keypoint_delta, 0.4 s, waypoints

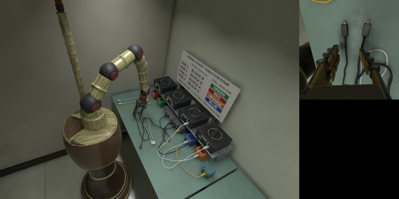R -43 1117 1057, -22 97 -9, 88 24 40, 50. Base. Camera 1164, 4 65 76, 100 -7 0

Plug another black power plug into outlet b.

R492483532547524547550491525 B500500500
